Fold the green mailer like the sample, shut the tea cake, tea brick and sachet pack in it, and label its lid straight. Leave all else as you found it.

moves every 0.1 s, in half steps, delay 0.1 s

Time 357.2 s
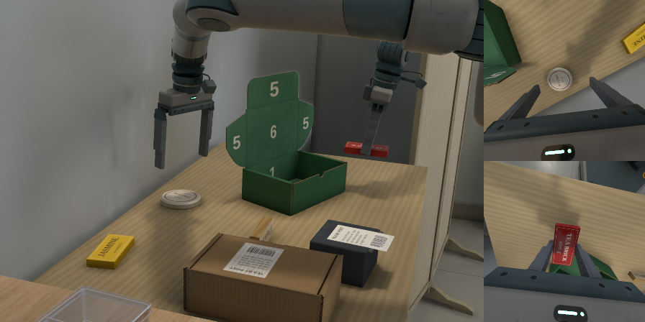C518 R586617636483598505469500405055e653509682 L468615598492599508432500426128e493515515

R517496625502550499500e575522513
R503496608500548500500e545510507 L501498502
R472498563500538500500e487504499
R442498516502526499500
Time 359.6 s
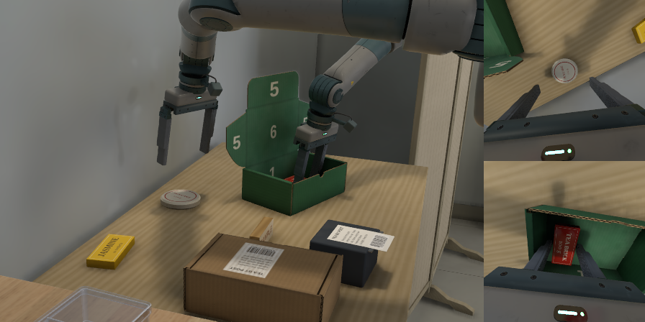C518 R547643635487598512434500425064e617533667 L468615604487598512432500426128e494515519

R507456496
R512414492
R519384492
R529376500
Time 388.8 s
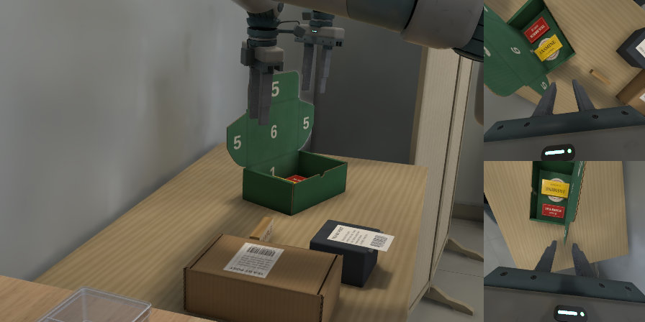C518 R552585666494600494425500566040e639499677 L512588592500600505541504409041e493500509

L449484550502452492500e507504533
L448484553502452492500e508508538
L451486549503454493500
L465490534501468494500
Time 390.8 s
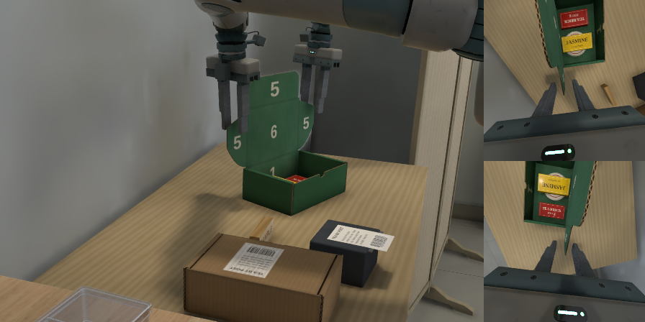C518 R552598664494600494425500567040e637506677 L499598606506600506575500434041e494508519

hold
hold
hold
hold
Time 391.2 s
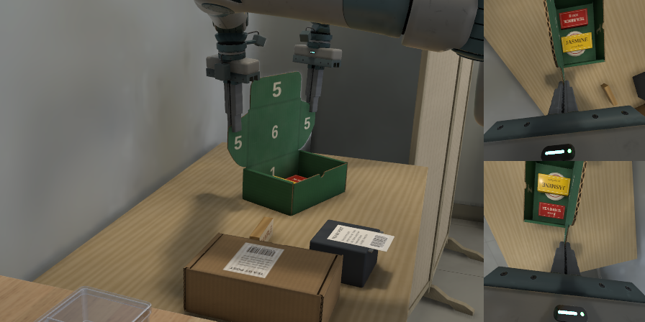C518 R552598664494600494425500567002e637506677 L499598606506600506575499433002e494508519

hold
R506498494500508500500 L504498495500490500500
R511498491500522500500 L509498492500476500500
R513498487500536500500e503488501 L514498489500462500500e502488496
R515498483500544500500 L518498488500456500500
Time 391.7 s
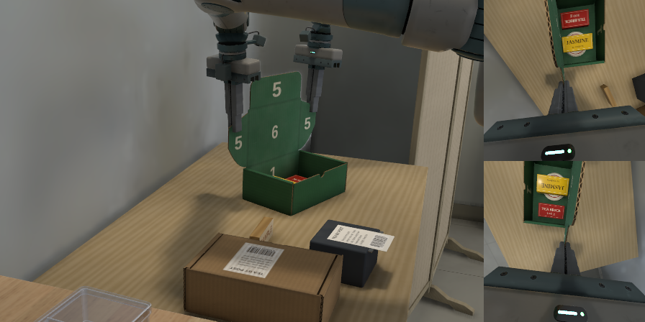C518 R552598664494600494428500570002e638506677 L500598605505600506578500437002e494508519

R514498481500548500500 L520498487500452500500
R513498480500548500500 L521498489500452500500
R511498481499548498500 L521498491500452500500
R509498480499548498500 L521498491500452500500
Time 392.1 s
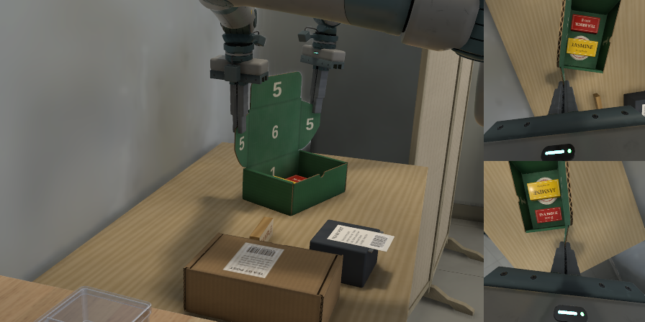C518 R554598661492600496449500586002e639503677 L502598604503600508591500459002e494505517

R508498478499550498500 L522498493500452500500
R508498478500550500500 L523498495500452500500
R506498477500550500500 L524498496500452500500
R505498478500548500500e488488493 L525498498499452498500
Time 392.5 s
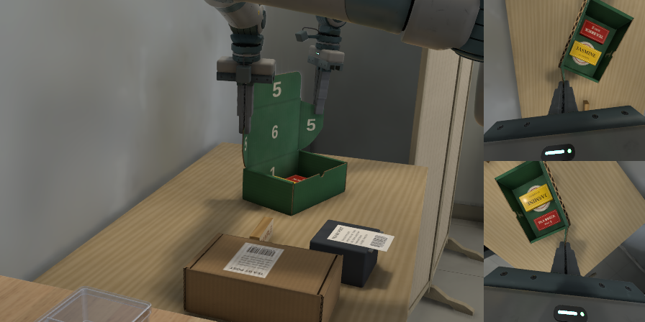C518 R555599658491600498478500598002e639501677 L506598603500600509599500489002e495503517

R504498476499548498500e482486490 L523498499499450498500
R502498477499548498500 L524498501499452498500
R501498476500548500500 L523498502500452500500
R499498477500548500500 L524498504500452500500e510488522
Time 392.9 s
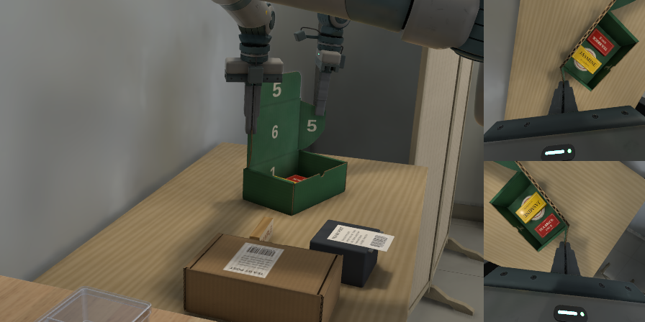C518 R556598655491600500503500600002e638499676 L509598603499600508599500514002e495501518

R498498478500548500500 L522498505500452500500e510488522
R496498479500548500500 L523498506500452500500e511492528
R496498479500548500500 L522498508500452500500e511492528
R493498478500548500500 L520498509500452500500
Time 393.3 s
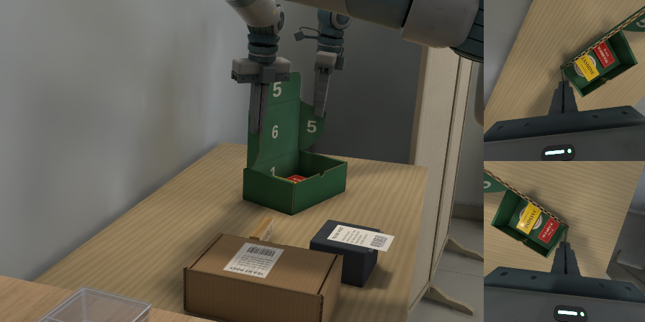C518 R555599651492600503530500595002e635497674 L513598604496600508591500541002e497499521

R491498479498548501500 L520498509500452500500
R490498480498548501500 L519498511500452500500
R490498480500548500500 L518498512500452500500
R489498483500548500500e469492482 L516498514500452500500
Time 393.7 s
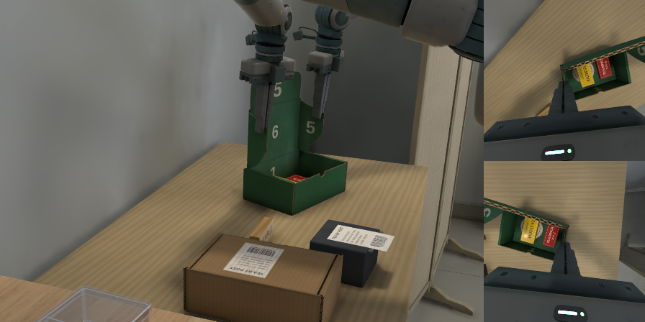C518 R554599648493600505555500584002e631495672 L516598605494600506576500565002e498497525

R495502482504540507500 L519502507506460506500
R509510477515526519500 L523510492517476515500
R524518475526512529500 L529518479526490529500
R533524469529504534500e512514511 L532524472531496533500
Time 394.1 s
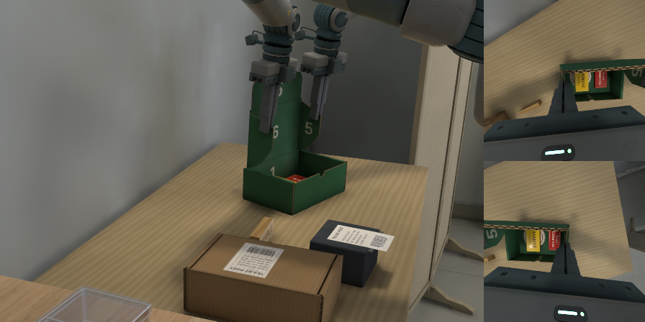C518 R552599645490599510573500568002e628493670 L518599607489599508559500580002e500496528

R534528471532500534500e510546520 L533528469532500534500
R531532475532496534500e498564516 L528534470531504537500
R529536479534492535500e488572510 L525536472531508537500
R527536480536490534500e489598512 L522538471529510538500e490586518
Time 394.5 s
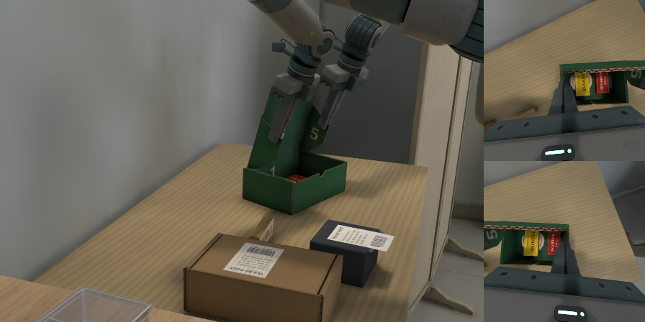C518 R558605641468590529572503569002e629500672 L524604602467590528561498580002e500498529

R524530482529492526500e493602512 L519532478525508531500e488594510
R514518489518496517500 Le493574504
L507508493507500507518
hold
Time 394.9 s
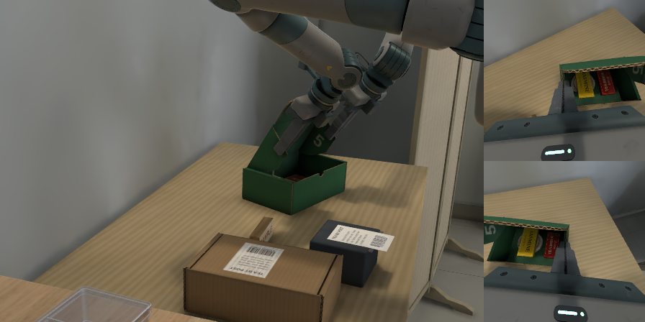C518 R561609638455580540569502573002e628512674 L526609599455580540564498577002e499509531

hold
hold
L505496497502500492500
L510490493505500478500
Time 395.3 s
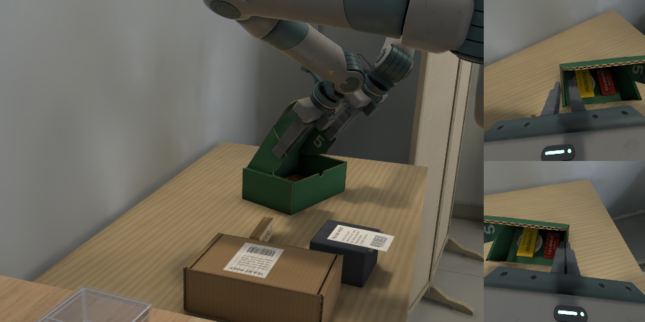C518 R561609638455579541568502573002e628512674 L526609599454579540564498577020e498511531

L516486487507498462500
L519482485508498454500e465484399
L521480484509496451500e470490395
L519480485511498450500e476488396
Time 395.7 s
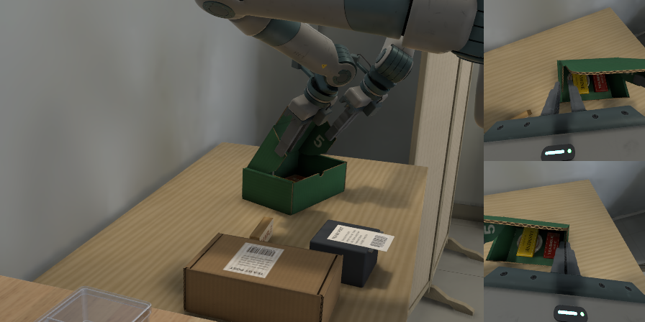C518 R562609638455579541568502573002e628512674 L528608598468585543562485577020e495510520

L519482485510496449500e478498393
L516480485510498449500e484496398
L514482481510498449516e488498401
L511480481511498450500e492496407
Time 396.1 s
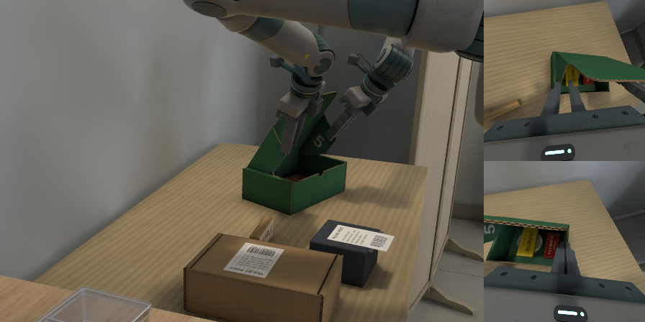C518 R562610638455579541568502573002e628512674 L531605595492588547553464577020e491508503

L509482480511496450500
L507482481511496450500e497512418
L505482482511496450500e498526420
L504480483511496450500e500534426
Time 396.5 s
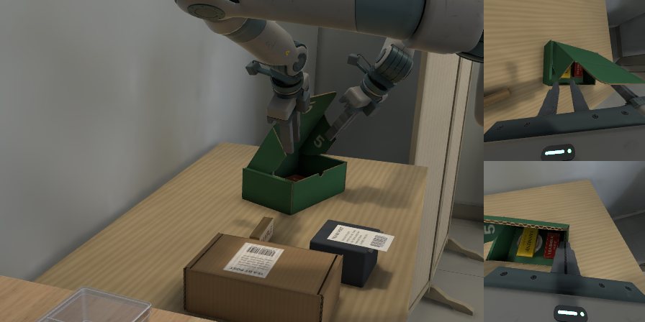C518 R562609638455579541568502573002e628512674 L533602591519583552536444575036e490510484

L500480486511496450500e502552430
L500478488511496450500
R502498499 L498478489510498449500
L497476492510498449500
